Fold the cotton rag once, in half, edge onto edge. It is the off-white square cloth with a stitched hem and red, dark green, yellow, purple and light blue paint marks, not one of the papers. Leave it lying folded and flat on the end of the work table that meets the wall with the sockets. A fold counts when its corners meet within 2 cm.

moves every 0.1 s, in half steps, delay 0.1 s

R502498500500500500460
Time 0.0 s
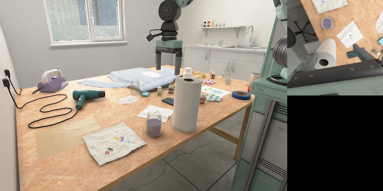C521 R528536425500600500445500584110e589425397

R493508489500500500460
R480522474500500500460
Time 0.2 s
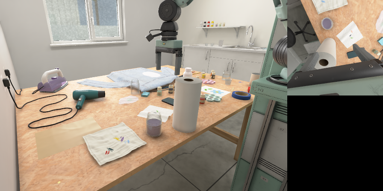C521 R528536425500600500445500584110e589425397

R464540453
R450554436500498500460
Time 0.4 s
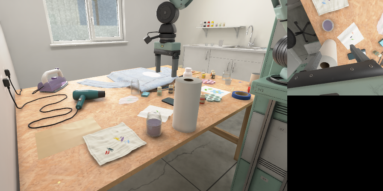C521 R526539422500600500445500584077e587426397

R443562425500498502460
R439566421500498502469
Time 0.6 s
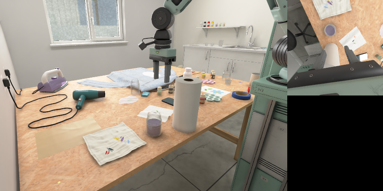C521 R520545415501600500445500583043e582428395

R439566423
R439568423500498500500
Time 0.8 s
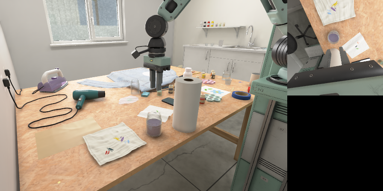C521 R514552407500600500444500583028e575432393

R439566425
R439566423
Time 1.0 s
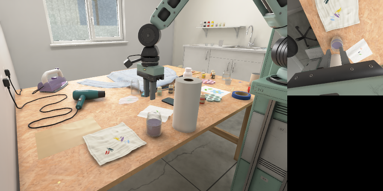C521 R507559400501600500444500583028e568437390

R439566423500498502500
R439566423
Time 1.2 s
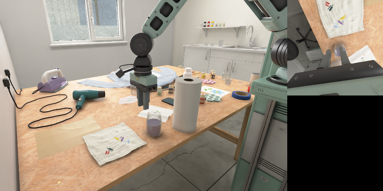C521 R501566393501600500444500583028e561444387

R441564425
R443560429500498502500
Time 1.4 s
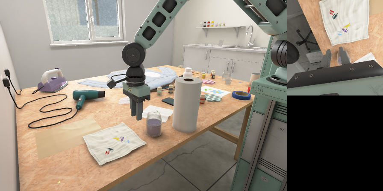C521 R494572385500600500443500582028e555450383

R455548442
R468534459
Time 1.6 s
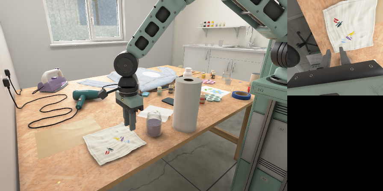C521 R489579378500600500442500582028e550457379

R482518478
hold
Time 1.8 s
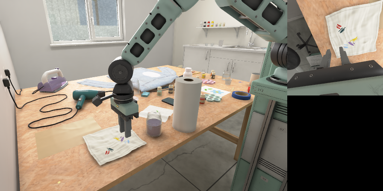C521 R486582375500600500442500582028e547462376

hold
hold
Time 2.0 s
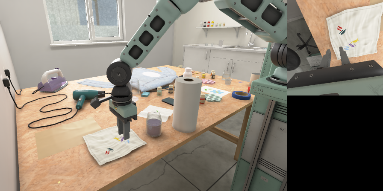C521 R485582374500600500442500582028e546464375

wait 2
R504496502
R504494502
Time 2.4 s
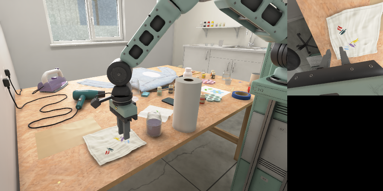C521 R485582374500600500442500582028e546463375

hold
hold
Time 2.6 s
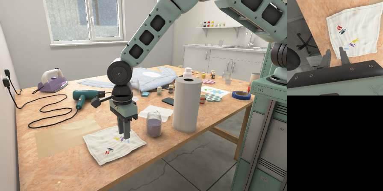C521 R485582374500600500442500582028e547463375

hold
R504518496
R503540492
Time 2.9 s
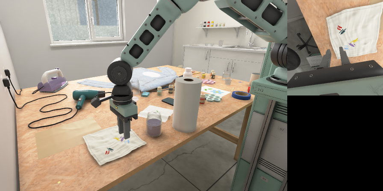C521 R485582374500600500442500582028e547463375

R505558488500498498500
R505560490
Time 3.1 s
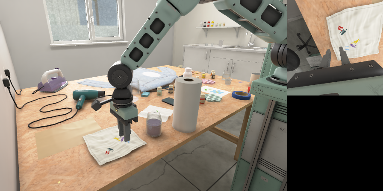C521 R486586374500600500442500582028e545466375

R503552492
R501540494
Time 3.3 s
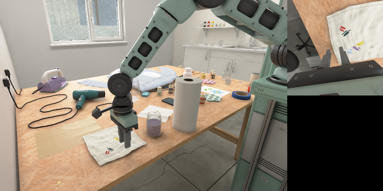C521 R486592373501600500442500581028e543470374

R502528496
R504524498
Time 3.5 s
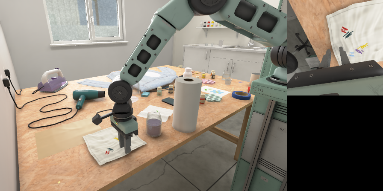C521 R486596372501600500442500581028e542473374

R502512500
hold
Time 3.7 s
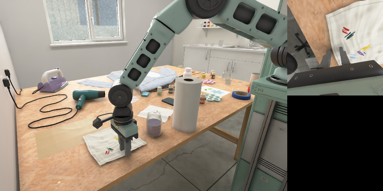C521 R486599372501600500442500581028e541475374

hold
hold
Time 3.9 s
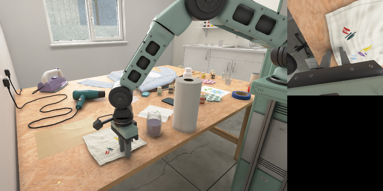C521 R486600372501600500442500581028e541476374

R504500500
R502502500
R502504500
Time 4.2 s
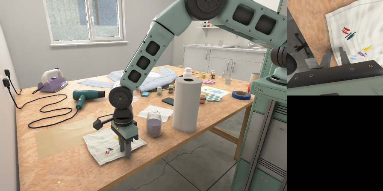C521 R486600372501600500442500581028e541476374

R502504500
R504504500
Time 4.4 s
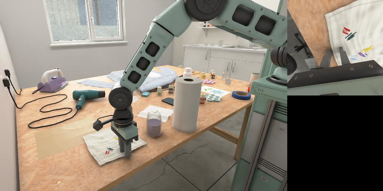C521 R486601372500600500442500581028e540476374

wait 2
R504504500498500500495
hold
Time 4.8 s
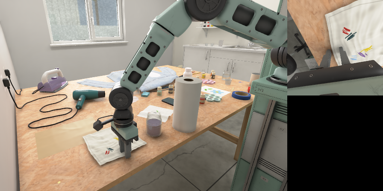C521 R486601372500600500442500581028e540476374

hold
R504504500500500498495
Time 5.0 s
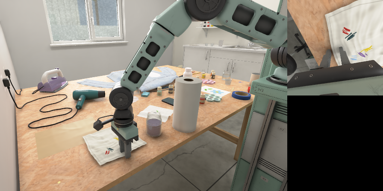C521 R486601372500600500442500581024e540476374

hold
R504504500500500498495
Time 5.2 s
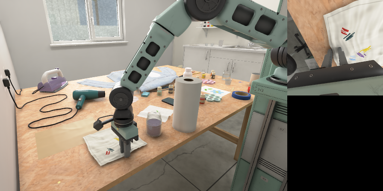C521 R486601372500600500442500581019e540476374

hold
R504504500500500500495
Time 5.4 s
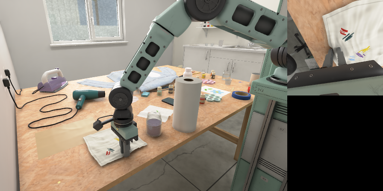C521 R486601372500600500442500581015e540476374

hold
R506506497500500500497
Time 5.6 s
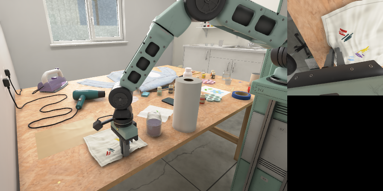C521 R486601372500600500442500581009e540476374

hold
R506504497498500498497
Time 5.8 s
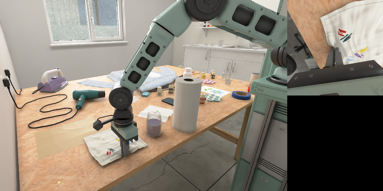C521 R486601372500600500442500581004e540476374

hold
R504504500
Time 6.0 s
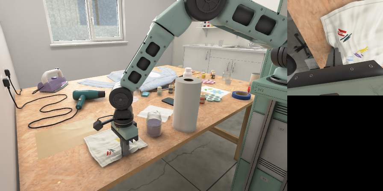C521 R486601372500600500442500581002e540476374

R504506500500500500500
hold
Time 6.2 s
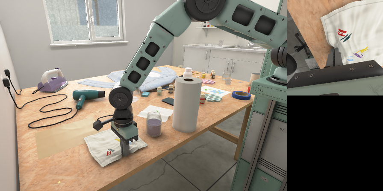C521 R486601372500600500442500581002e540476374

R504504500500500500505
hold
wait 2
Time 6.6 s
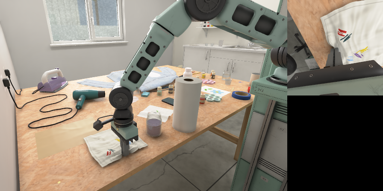C521 R486601372500600500442500581002e540476374

hold
hold
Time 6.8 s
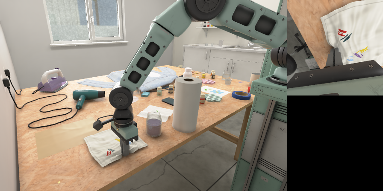C521 R486601372500600500442500581002e540476374

hold
R499482508
R491460517
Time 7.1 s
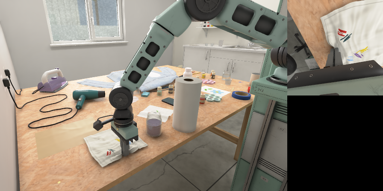C521 R486601372500600500442500581002e540476374

R479440532
R473436541
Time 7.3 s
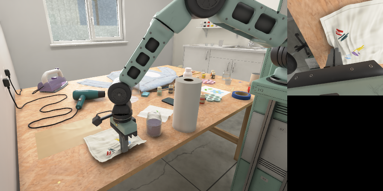C521 R484596374500600500442500581002e541474375

R468436549
R466442551
